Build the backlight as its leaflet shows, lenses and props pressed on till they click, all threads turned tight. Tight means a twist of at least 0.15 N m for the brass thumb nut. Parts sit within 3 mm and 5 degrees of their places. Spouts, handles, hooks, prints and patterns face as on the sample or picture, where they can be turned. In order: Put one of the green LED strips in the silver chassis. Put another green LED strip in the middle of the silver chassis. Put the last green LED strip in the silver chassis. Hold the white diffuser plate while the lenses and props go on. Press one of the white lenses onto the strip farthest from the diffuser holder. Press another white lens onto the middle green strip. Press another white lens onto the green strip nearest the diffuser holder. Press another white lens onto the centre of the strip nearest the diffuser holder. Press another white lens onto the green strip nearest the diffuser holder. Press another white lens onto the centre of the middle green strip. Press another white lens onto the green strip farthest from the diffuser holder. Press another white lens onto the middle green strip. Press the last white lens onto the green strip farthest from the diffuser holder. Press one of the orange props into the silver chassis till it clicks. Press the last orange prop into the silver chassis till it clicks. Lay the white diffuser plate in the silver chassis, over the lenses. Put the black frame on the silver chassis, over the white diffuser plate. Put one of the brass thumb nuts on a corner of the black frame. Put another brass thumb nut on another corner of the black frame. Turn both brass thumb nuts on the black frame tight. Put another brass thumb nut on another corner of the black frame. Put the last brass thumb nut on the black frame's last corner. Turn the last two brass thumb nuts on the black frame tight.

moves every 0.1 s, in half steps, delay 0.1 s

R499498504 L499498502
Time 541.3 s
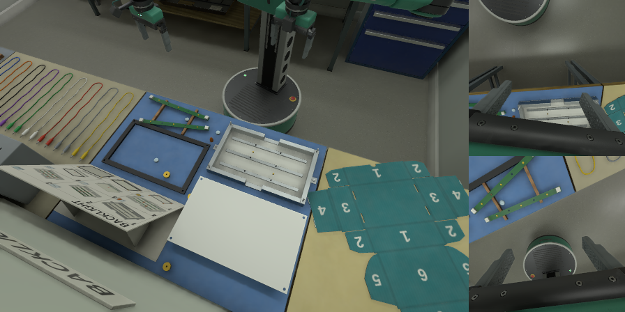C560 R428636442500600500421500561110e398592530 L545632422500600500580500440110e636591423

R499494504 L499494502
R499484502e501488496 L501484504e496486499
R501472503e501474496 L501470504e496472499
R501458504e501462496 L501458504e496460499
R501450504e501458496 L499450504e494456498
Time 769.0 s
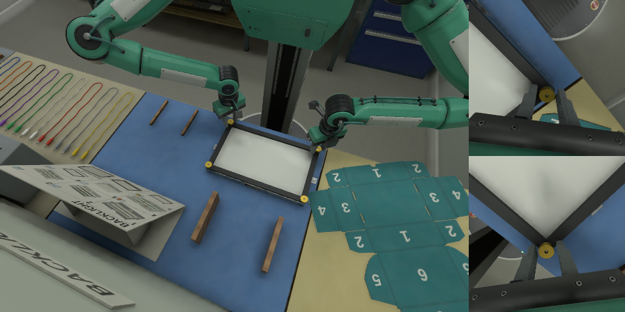C560 R493688390500600500420500440032e408595389 L573688357501600500592499538031e664624350

R499500502500388500500 L499500502500388500500e501524528
R498498499499422502500 L500498500498422499500
R500498500499466502500 L502498501498466499500
R499498504500494500500
R499498504500500500468 L499498502500500500469
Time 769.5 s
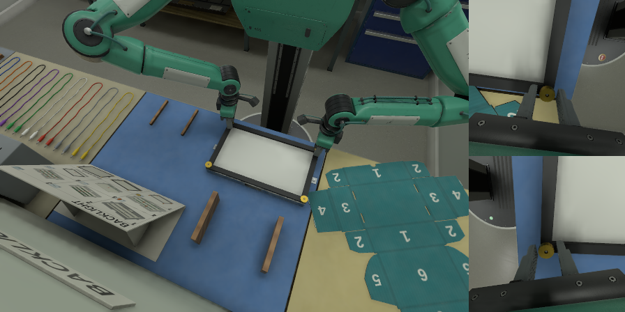C560 R493688390500600500484500401032e413587381 L573688357501600500540500592031e664629356

hold
hold
R499500502
hold
hold
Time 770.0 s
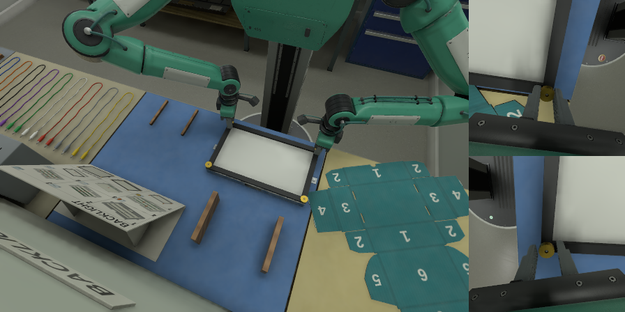C560 R493688390500600500484500401023e413587381 L573688357501600500540500592020e665629356

hold
L499500502
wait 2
R499500502498548499500 L499500502500548500500
R499500502498594499500 L499500502500594500500
R499500502499614497500 L499500502500614500500
R499500502499614497500 L499500502500616500500e495472465
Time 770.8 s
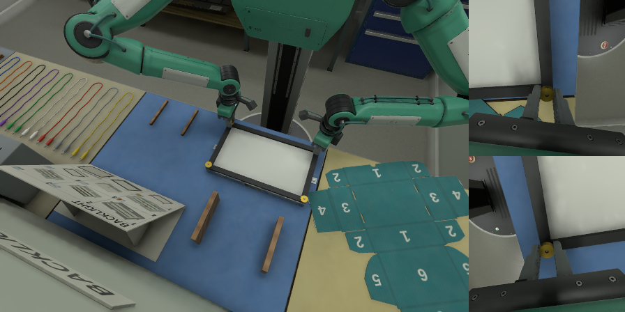C560 R493688390500600500453499412022e410593386 L573688357501600500567499574020e664627354

R500500500500616500500 L499500502500616500500
R500500500500616500500 L499500502500616500500
R500500500500616500500 L499500502500616500500
R500500500498616499500 L501500503500616500500
R500498500498616499500 L501500503499614502500e492474472
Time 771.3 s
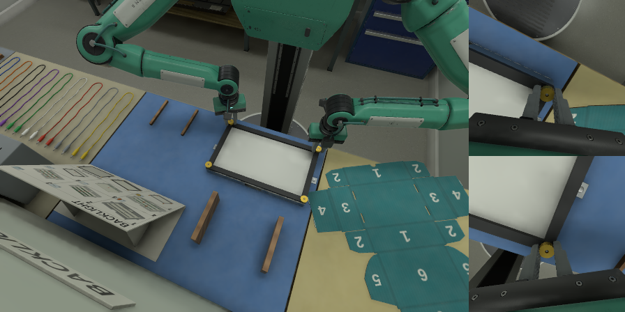C560 R493688390500600500400500496022e404608401 L573688357501600500598499479020e663621346

R500498500498614499500 L501500503499614502500
R500498500500614500500 L501498503500616500500
R500498500500616500500 L501498503500616500500
R500498500498616499500 L501498503500616500500
R500498500498616499500 L501498503500616500500e488474473
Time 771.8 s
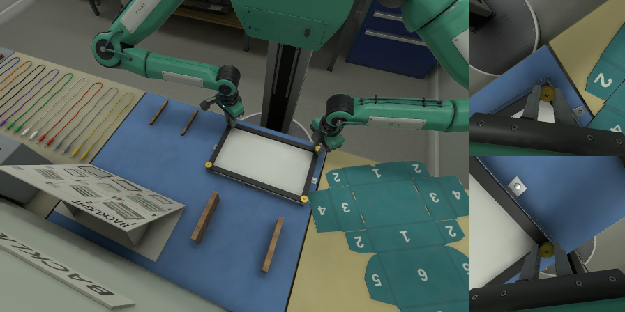C560 R493688390500600500447500585022e404622414 L573688357501600500531500405020e661615339

R500498500498614499500 L501498503500616500500
R500498500500614500500e512538540 L501498503500614500500
R500498500500616500500 L501498503500614500500
R502498501500616500500 L502498501500616500500
R502498501500614500500 L502498501500616500500
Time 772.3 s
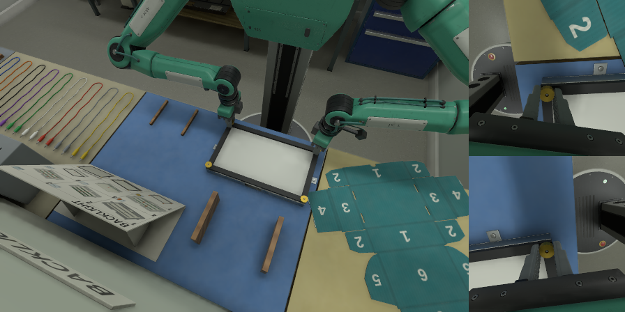C560 R493688390500600500547500588022e407633426 L573688357501600500433501425020e658609333

R502498501500614500500 L502498501500616500500e483472473
R502498501500616500500 L502498501500616500500
R502498501498616499500 L502498501500616500500
R502498501500614500500e525528533 L502498501499616502500
R502498501500614500500e510510509 L502498501499616502500
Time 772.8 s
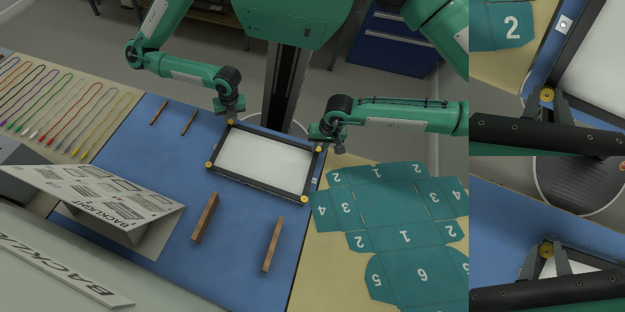C560 R493688390500600500600500504022e414644439 L573688357501600500402501521020e654603327

R502498501500616500500e504504501 L502498501500614500500
R502498501500616500500e505506504 L502498501500614500500
R502498501500614500500e504504501 L502498501500616500500
R502498501500614500500e499498496 L502498501500616500500
R502498501500616500500e511510510 L501498503500616500500
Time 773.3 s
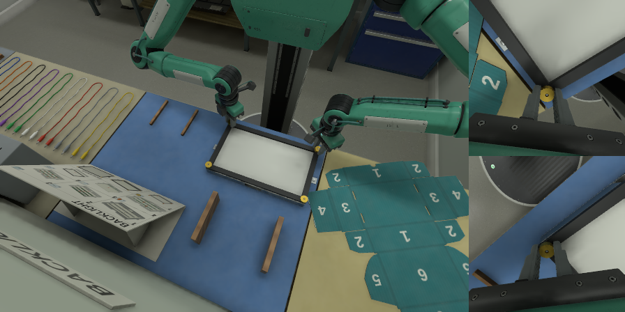C560 R493688390500600500553500415022e416646442 L573688357501600500469500595020e648595320

R502498501500608500500 L503498503500608500500
R502498501500568500500 L503498503500570500500
R502498501500526500500
hold
R502498501500500500500
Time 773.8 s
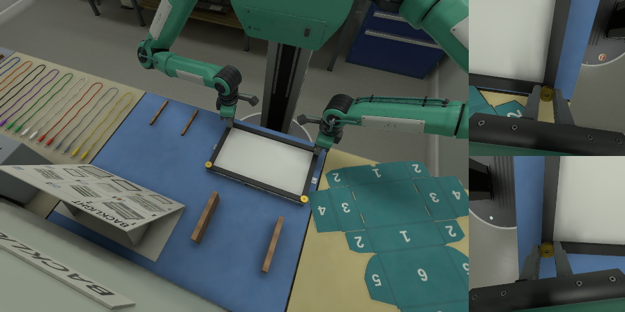C560 R493688390500600500484500401022e420649446 L572688357501600500540500591020e641589315

L501498503500500500500
hold
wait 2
L501498503500500500500
hold
hold
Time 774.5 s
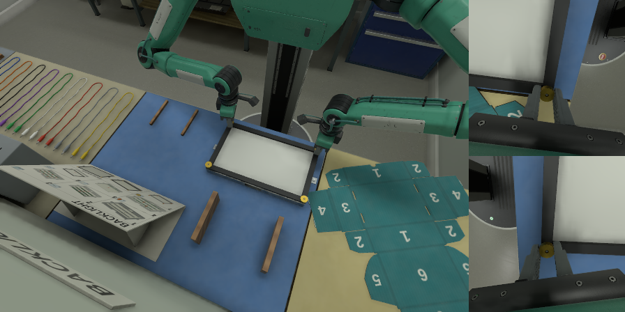C560 R493688390500600500483500401022e420649446 L572688357501600500541500591020e641589315

hold
R502498501500498500510 L501498503500498500511
hold
hold
hold
hold
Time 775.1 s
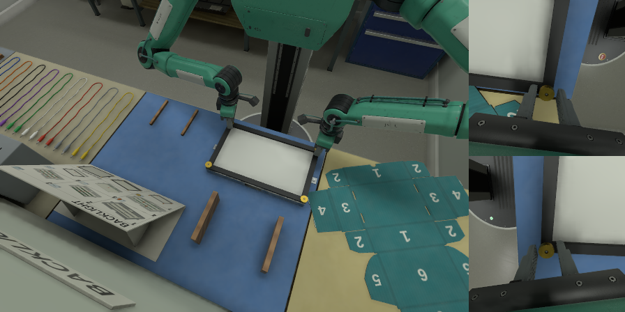C560 R493688390500600500484500401032e420649446 L573688357501600500541500591031e642589315

R501498503500472500500 L499500502500470500500
R501498503500426500500 L499498502500424500500
R500498500500394500500 L501498503500394500500
R499500502500386500500 L501498503500386500500
R499500502500386500500e464454450 L499500502500386500500
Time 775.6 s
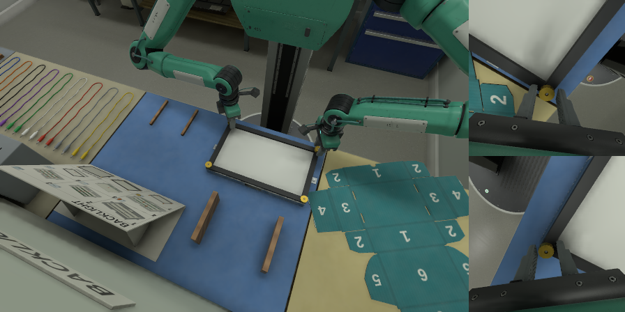C560 R493688390500600500538500408032e416645440 L573688357501600500486500599031e646593319

R499498502500386500500 L499498502498384499500
R499498502500384500500 L499498502498384499500
R499498502500384500500 L499498502500384500500
R499498502500384500500e476456452 L499500502500386500500e517524520
R499498502500386500500 L499500502500386500500
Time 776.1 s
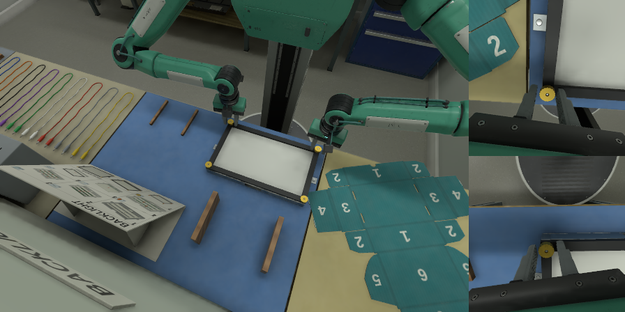C560 R493688390500600499599500487032e408634428 L573688357501600500407501537031e653601326

R501500503501386498500 L500498500498384499500
R501498503501386498500e486454453 L499498502500384500500
R499498502500384500500 L499498502500386500500
R499498502500384500500 L499500502500386500500
R499500502500386500500e495452450 L499500502500384500500e508518520
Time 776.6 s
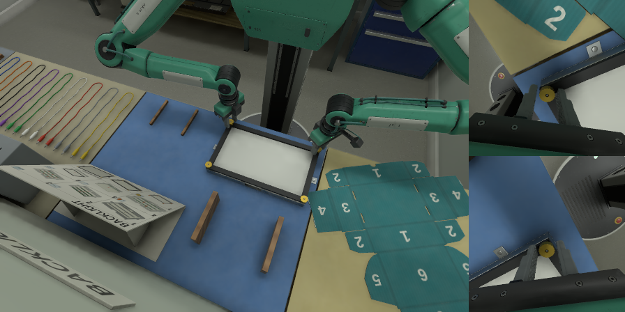C560 R493688390500600499561501579032e404622416 L573688357501600500421501439031e658608332

R499498502500386500500 L499498502500384500500
R499498502500384500500 L499498502501384498500
R499498502500384500500 L501498503501384498500
R499498502500386500500e507444447 L501500503500386500500
R499498502500386500500 L499498502498386499500
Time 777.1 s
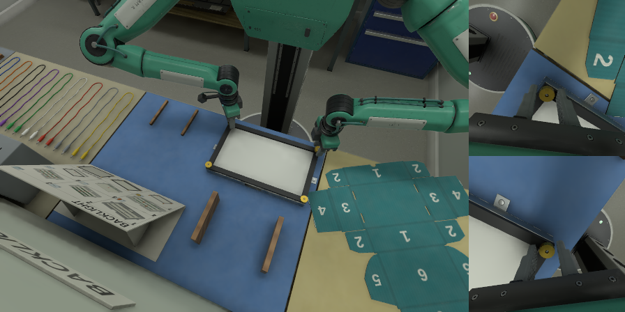C560 R493688390500600499462501592032e404610403 L573688357501600500514500401031e660614338

R499500502500386500500 L499498502498384499500e504520518
R499500502500384500500 L499500502500384500500
R499498502499384502500e520452452 L499500502500384500500
R501498503499386502500e513476475 L499498502500384500500
R501498503502386501500e506488489 L499498502500386500500
